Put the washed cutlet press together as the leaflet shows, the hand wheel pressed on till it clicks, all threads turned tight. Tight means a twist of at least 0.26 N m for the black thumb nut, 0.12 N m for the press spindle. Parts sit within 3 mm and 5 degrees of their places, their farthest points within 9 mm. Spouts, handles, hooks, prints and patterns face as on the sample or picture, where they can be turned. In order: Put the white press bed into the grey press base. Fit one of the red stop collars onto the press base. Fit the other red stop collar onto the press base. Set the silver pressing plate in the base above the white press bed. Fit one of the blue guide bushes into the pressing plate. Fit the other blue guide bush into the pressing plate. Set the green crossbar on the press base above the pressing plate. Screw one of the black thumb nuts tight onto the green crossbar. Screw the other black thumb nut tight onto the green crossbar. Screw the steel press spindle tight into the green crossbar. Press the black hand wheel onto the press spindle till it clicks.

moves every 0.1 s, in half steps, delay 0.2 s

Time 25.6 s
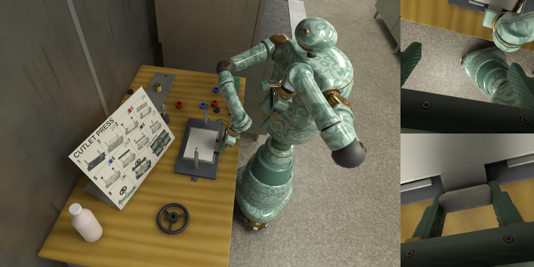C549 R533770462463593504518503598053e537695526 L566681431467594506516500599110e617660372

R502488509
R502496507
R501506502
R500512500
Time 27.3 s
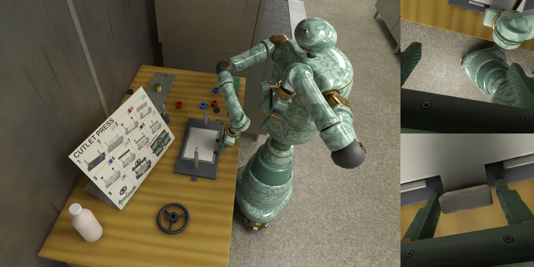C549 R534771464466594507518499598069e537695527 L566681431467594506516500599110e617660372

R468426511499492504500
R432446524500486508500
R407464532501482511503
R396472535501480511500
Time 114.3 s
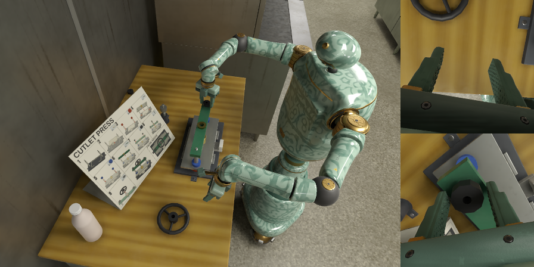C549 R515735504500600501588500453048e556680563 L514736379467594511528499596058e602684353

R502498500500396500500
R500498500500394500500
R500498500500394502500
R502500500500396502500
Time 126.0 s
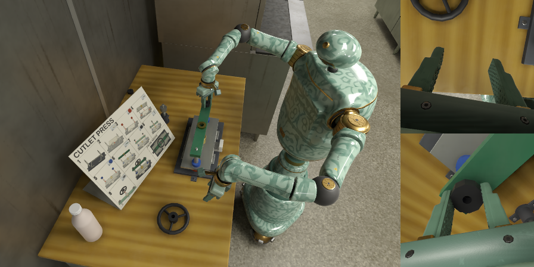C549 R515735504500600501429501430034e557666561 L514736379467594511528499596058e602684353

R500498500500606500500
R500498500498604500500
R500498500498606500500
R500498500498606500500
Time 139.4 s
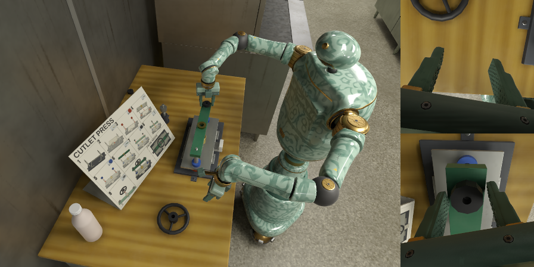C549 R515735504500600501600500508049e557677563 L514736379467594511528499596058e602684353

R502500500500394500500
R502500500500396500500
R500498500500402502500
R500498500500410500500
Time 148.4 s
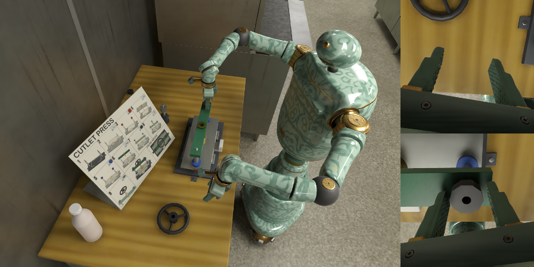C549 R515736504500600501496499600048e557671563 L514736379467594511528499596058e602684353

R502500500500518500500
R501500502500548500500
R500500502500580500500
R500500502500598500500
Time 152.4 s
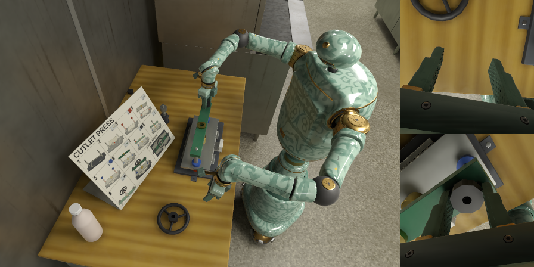C549 R515736504500600501559499581037e557674563 L514736379467594511528499596058e602684353

R501500502500602500500
R501500502500604500490
R501500502500610498490
R502500500500608500490
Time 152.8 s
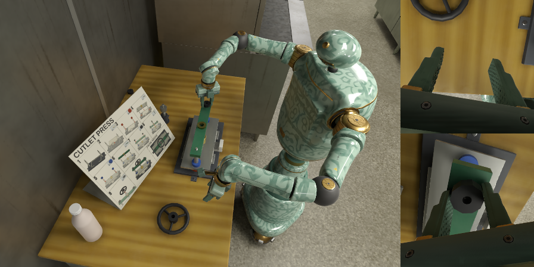C549 R515736504499600501597500522037e557676563 L514736379467594511528499596058e602684353

R502500500500606500490
R502500500500600500490e500510502
R501500502500592500490
R502500500500568500490
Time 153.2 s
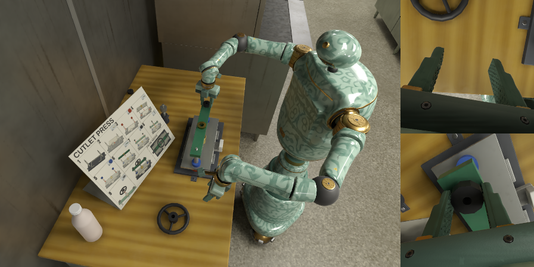C549 R515736504500600501587501450037e556680563 L514736379467594511528499596058e602684353

R500500500500536500490
hold
hold
hold
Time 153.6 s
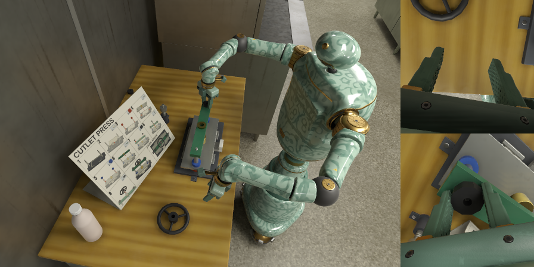C549 R515736504500600501562501421036e556681564 L514736379467594511528499596058e602684353

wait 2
R500500500498500500512
hold
R500498500500500500500
hold
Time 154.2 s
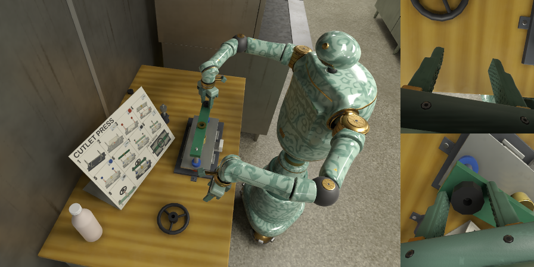C549 R515736504500600501561501421048e556681564 L514736379467594511528499596058e602685353

R502498500500482500500
R502500500500452500500
R502500500500424500500
R502500500500406500500
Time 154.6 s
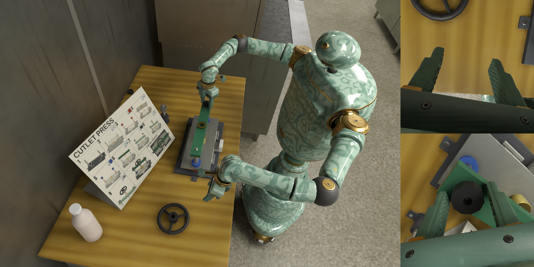C549 R515736504500600501568501427048e556681563 L514736379467594511528499596058e602685353

R500498500500398500500
R500498500500396500500
R500498500500396502500
R502498500500394502500
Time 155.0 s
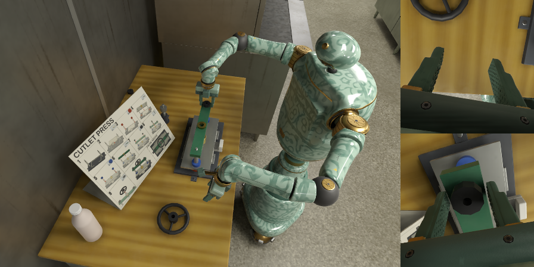C549 R515736504500600501599500487048e556678563 L514736379467594511528499596058e602685353

R502500500500396500500
R500498500500396500500
R502500500500396500500
R502500500500396500500
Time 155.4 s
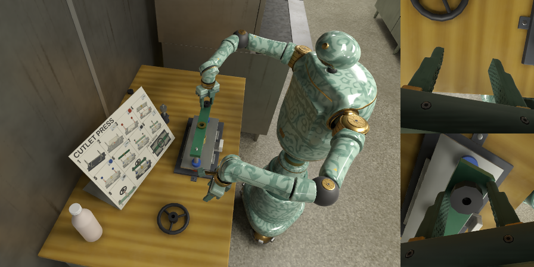C549 R515736504500600501585500552048e557675563 L514736379467594511528499596058e602685353

R502498500500402500500
R500498500500412502500
R500498500500438502500
R500498500500470500500
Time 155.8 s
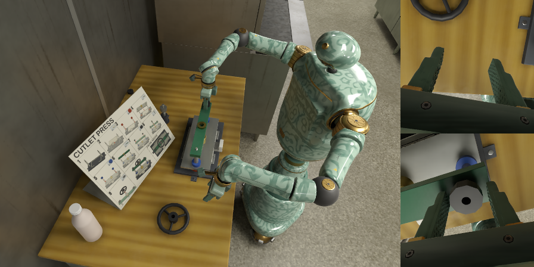C549 R515736504500600501518499598048e557673563 L514736379467594511528499596058e602685353

hold
R502500500
R502500500500500500460
R502500500500500500460
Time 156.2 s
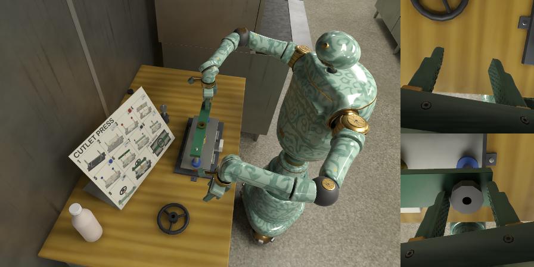C549 R515736504500600501497499600048e557672562 L514736379467594511528499596058e602685353

R502500500500500500462
hold
R502500500500518500500
R502500500500548500500
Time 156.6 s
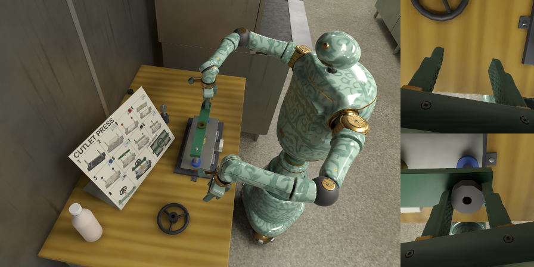C549 R515736504500600501497499600037e557672563 L514736379467594511528499596058e602685353

R500500500500580500500
R500500502500598500500
R500500502500604500500
R501500502500610500500
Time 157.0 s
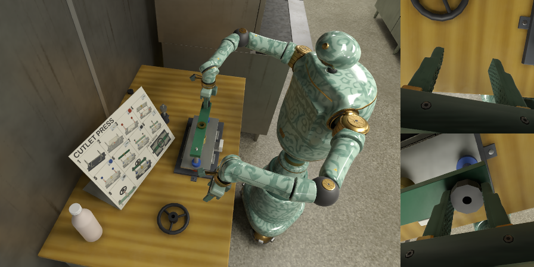C549 R515736504499600501535499594036e557673563 L514736379467594511528499596058e602685353

R502498500498612500500
R501500502498612500500
R501500502500604500500
R501500502500596498500
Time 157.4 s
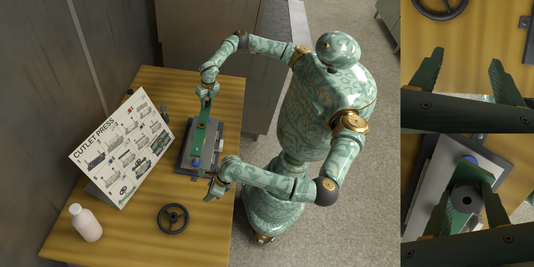C549 R515736504499600501586500551035e557675563 L514736379467594511528499596058e602685353

R502500500500574498500
R502500500500538500500
R502498500500514500500
hold
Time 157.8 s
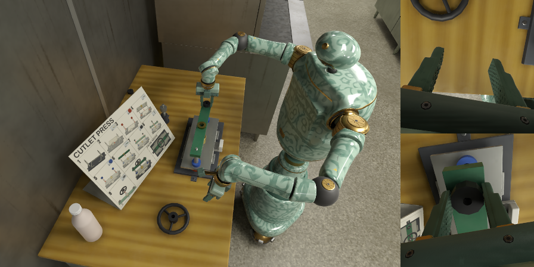C549 R515736504500600501599500489036e556678563 L514736379467594511528499596058e602685353

hold
R502498500500514500500
R502498500500528500500
R502498500500534500500
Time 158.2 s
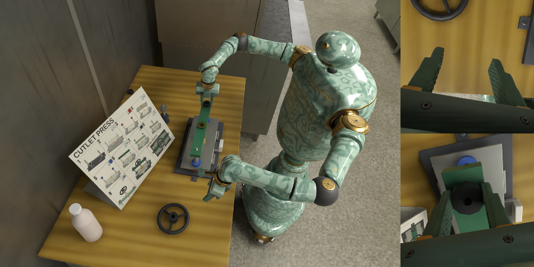C549 R515736504500600501599500485036e557678563 L514736379467594511528499596058e602685353

R502500499500530500500
R500500500500522500500
R502500500
hold
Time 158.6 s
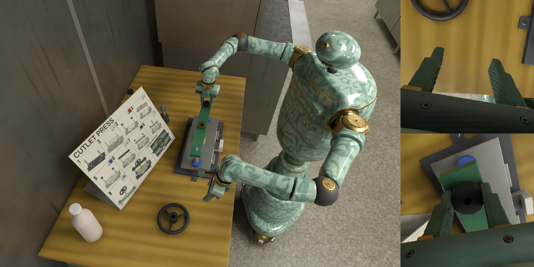C549 R515736504500600501595501468034e556679563 L514736379467594511528499596058e602685353

hold
R502500500500512500518
hold
hold
R500498500
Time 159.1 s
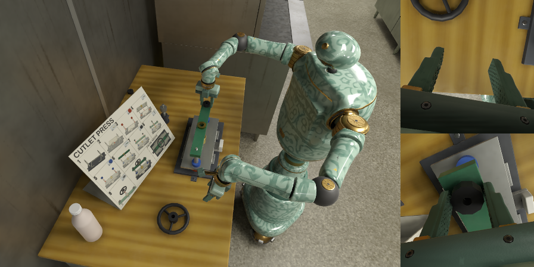C549 R515736504500600501594501466053e556679564 L514736379467594511528499596058e602685353

R500492500
R500480500
R502464500
R502452500
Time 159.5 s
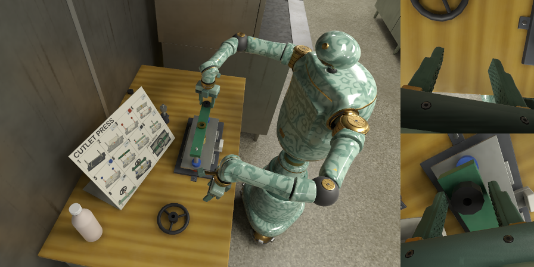C549 R515735504500600501593501462052e556679563 L514736379467594511528499596058e602685353

R502450500
R500458498
R500474500
R500488500
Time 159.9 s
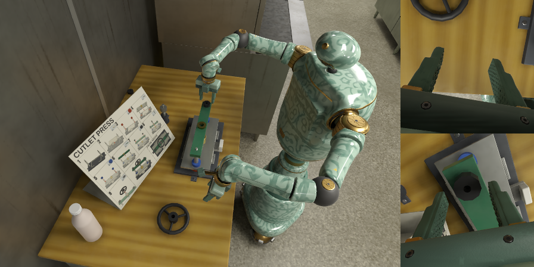C549 R515728504500600501593501462052e557674563 L514736379467594511528499596058e602685353

hold
R502500500
hold
B501499502
B503498507
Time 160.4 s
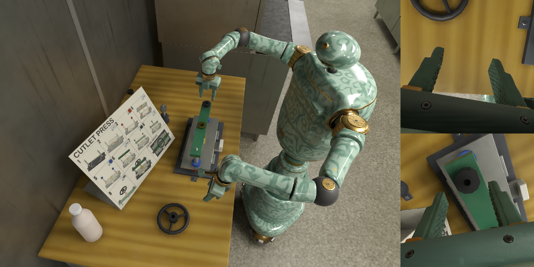C549 R515723504500600501593501462052e557672563 L514736379467594511528499596058e602685353

B507496514
B511493522
B515491530
B519489536
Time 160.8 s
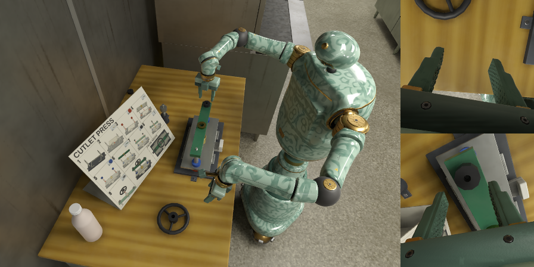C549 R514723502500600501593501464052e554672562 L515735377466594510526499597058e603685353

B521488541
B523487545
B524486547
B525485549
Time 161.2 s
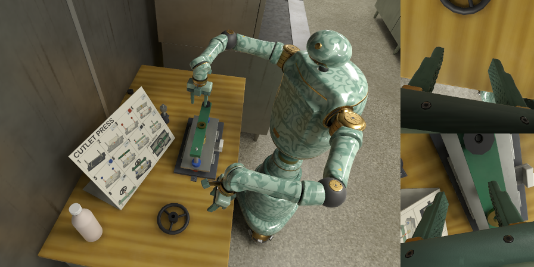C549 R503723491500600501597501474052e537672555 L517736367466594506516499599058e608685352

B526485550
B526485550
B524486547
B522487544
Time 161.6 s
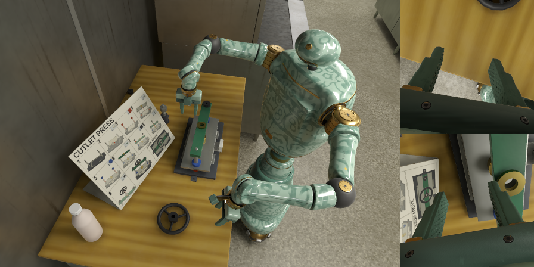C549 R493723477499600501599501486052e516672542 L523736355465594502503499600058e615685352

B519489538
B517490534
B513492527
B510494520
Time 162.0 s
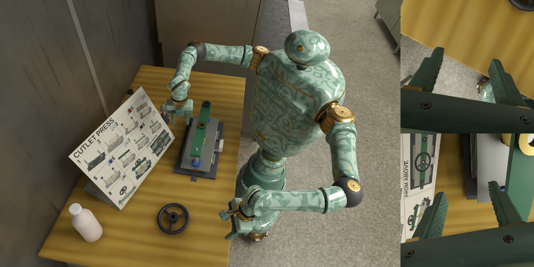C549 R483723458499600501600501501052e498672528 L530736342465594497488499599058e621685352

B506496512
hold
hold
hold
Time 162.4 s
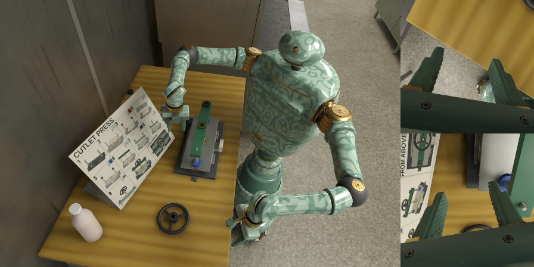C549 R479723449499600501600501508052e490672521 L534736337465594495482499598058e624685353

hold
hold
R497500520502496500500
R493500542506492501503
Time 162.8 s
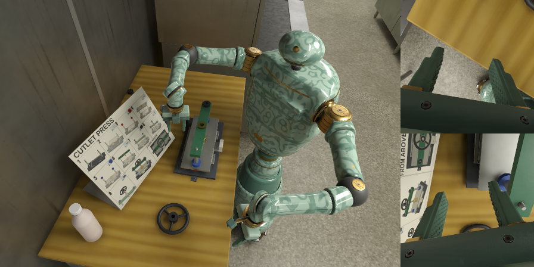C549 R480723449499600501600501508052e490672521 L535736337465594494482499598058e624685353

R487502569509486504500
R482502588513482505500
R480502602516478504500
R479502608516478504500
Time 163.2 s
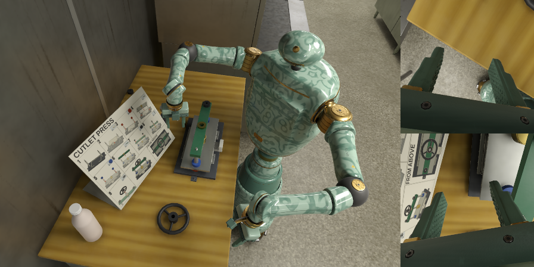C549 R478724457498600505599502513055e490671527 L534736337465594495482499598058e624685353

R478504610515476506500
R476504610515476506504
R473504607517478506500
R469506606517478506500
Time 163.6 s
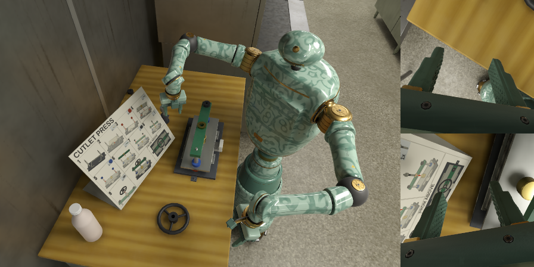C549 R474724477493599513596503527055e492669543 L534736337465594495482499598058e624685353

R463510604517476506500
R457514603516476508500
R452516599516476510500
R447518594516476510503
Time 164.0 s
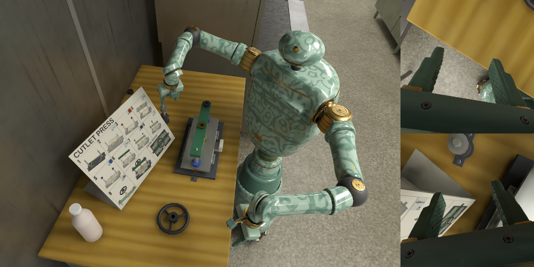C549 R466726502485596523589503546059e496669559 L534736337465594495482499598058e624685353

R442522590514476512500
R437524587514476512500
R431528584513476514500e524516537
R426530578513476514500e519516530
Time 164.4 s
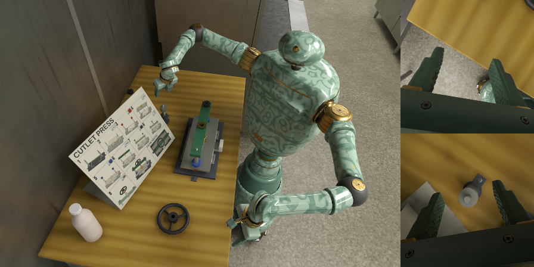C549 R455730522474592529579503561062e502672571 L534736337465594495482499598058e624685353

R423530573513476516500
R422534571513476516500
R421532569511476515500
R421532569511476515500
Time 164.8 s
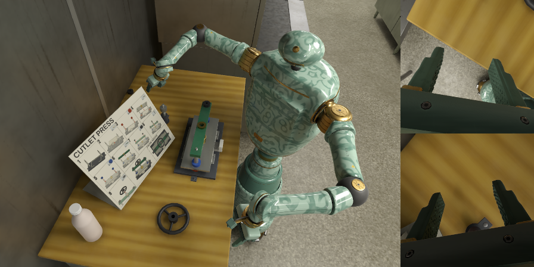C549 R440737539461586531566503575062e506677577 L534736337465594495482499598058e624685353

R419532568510476517500
R421532567508476517500
R421532567509476515500
R421532567511476515500
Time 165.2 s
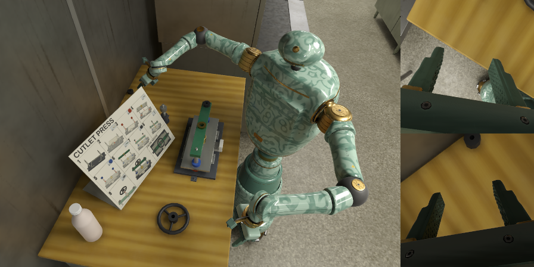C549 R423744553447579530552503585062e507681580 L534736337465594494482499598058e624685353

R422530563511476515500
R429528558509478515500
R445520544507484512500
R461512531506488510500
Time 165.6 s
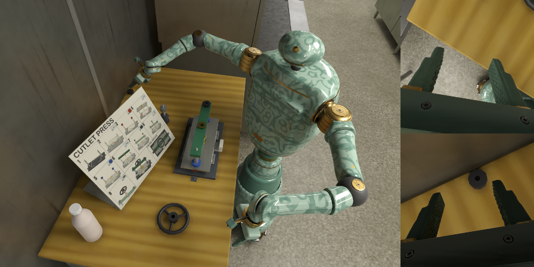C549 R408751565437573526538501592062e505684577 L534736337465594494482499598058e624685353

R480506515
R493500504
hold
hold
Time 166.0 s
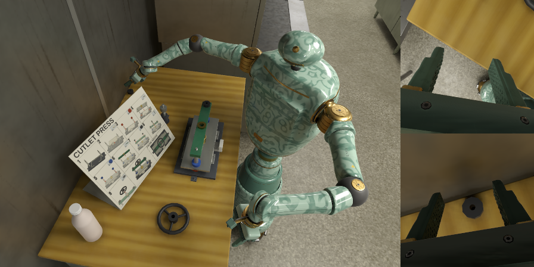C549 R398755574429567521528499596062e502688572 L534736337465594494482499598058e624685353

hold
hold
R500502500
R500502498
hold
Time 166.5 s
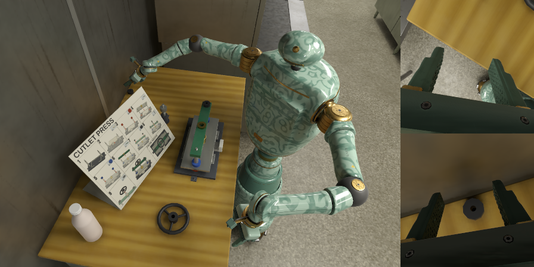C549 R397755574429567521527499596062e502688572 L534736337465594494482499598058e624685353

hold
hold
R500512500500502500497
R500528500500504500493
R500546500500508500500
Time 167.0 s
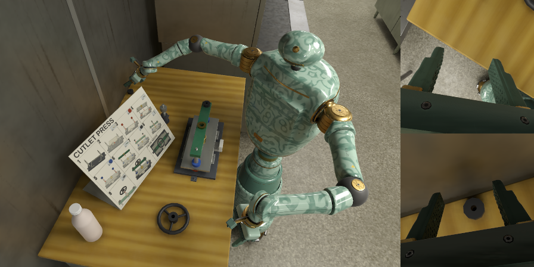C549 R397756574429567521527499596062e502688572 L534736337465594494482499598058e624685353

R500558498500510500500
R502560499
R502550500500504500500
R501536502
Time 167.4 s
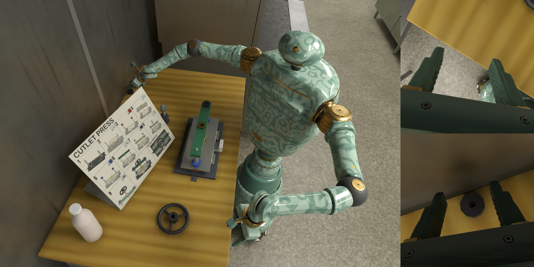C549 R397765573430567525532499595055e499693566 L534736337465594494482499598058e624685353

R500526500
R500514500
hold
hold
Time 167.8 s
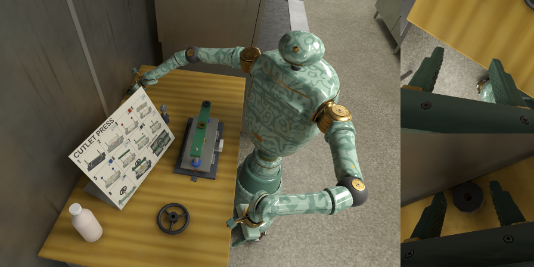C549 R397774573430567526534499594055e498699561 L534736337465594494482499598058e624685353

hold
R502498500
R502498500500500500460
R502498500500500500460
R500500500500500500463
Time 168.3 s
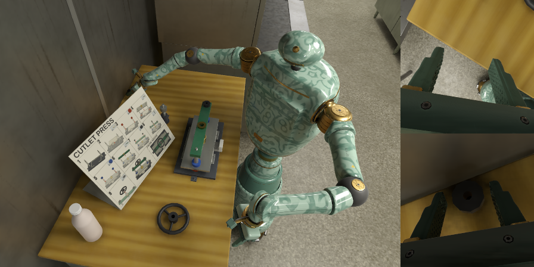C549 R397774573430567526534499594050e497700561 L534736337465594494482499598058e624685353

R500500500
R500496500
R502480500
R505460497500498500500
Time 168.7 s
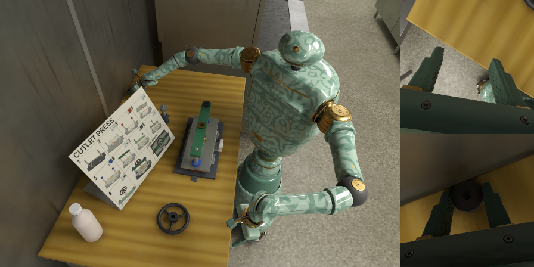C549 R397774573430567526534499594036e497700561 L534736337465594494482499598058e624685353

R520444485500490500500
R539436467500482500500
R559444447498472500500
R573454432498464500500
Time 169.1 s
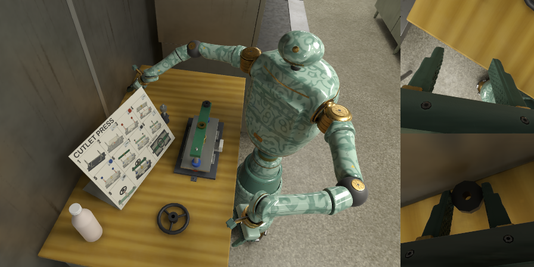C549 R400765571429567523529498596036e500693567 L534736337465594495482499598058e624685353

R581460426500460500500
R581462426500460500500
R583462424498460500500
R581460424498460500500
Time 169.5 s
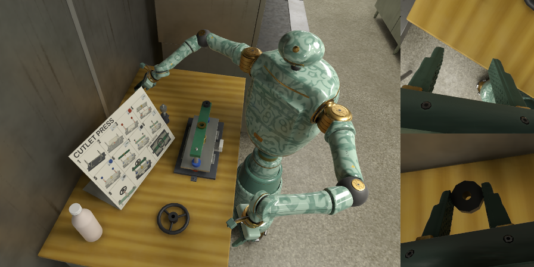C549 R413757559426567507508499600036e512687584 L534736337465594495482499598058e624685353

R583462424498460500500
R585462425500460500500e550506531
R585462425500460500500e547508526
R584462422498460500500e536506520
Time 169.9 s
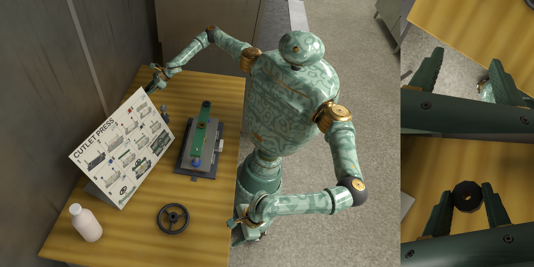C549 R433748541428567483476499597036e523686594 L534736337465594495482499598058e624685353

R583464418498460500500e524500512
R581468417500460498500e515498508
R576470412500458498500e500498500
R573472407500458500500
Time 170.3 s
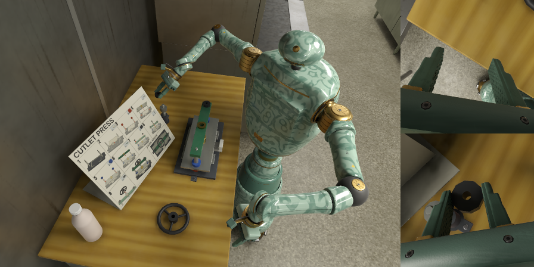C549 R451740525435567463450499587036e532687599 L535736337465594494482499598058e624684353

R570478404500460500500
R567478399498460500500
R561482398499460498500
R559484397500460498500
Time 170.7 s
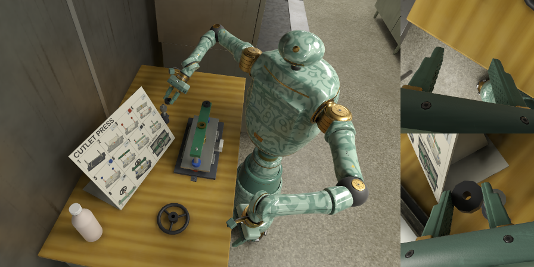C549 R464735508447567448429499571036e530686598 L534736337465594494482499598058e624685353

R558486395500460500500
R555486396498460500500
R555486396498460500500
R555486398500462500500e431482429
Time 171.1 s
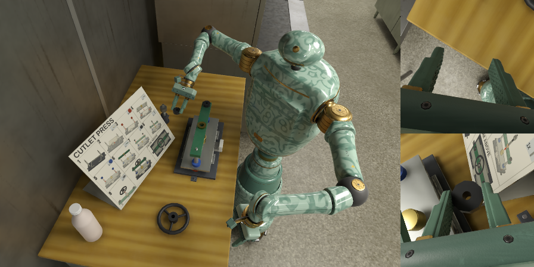C549 R479731483467567434410499544036e518685590 L534736337465594494482499598058e624685353

R557486397500462500500
R557484399500462500500
R556486403498462500500
R549486411498464500500
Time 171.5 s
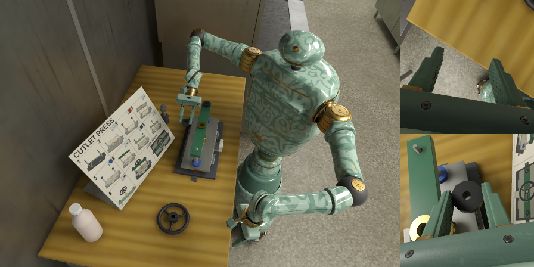C549 R491728461487568428401499517036e504681575 L534736337465594494482499598058e624685353

R541490430498472500500
R527492451498482500500
R514494477500490502500
R506496493
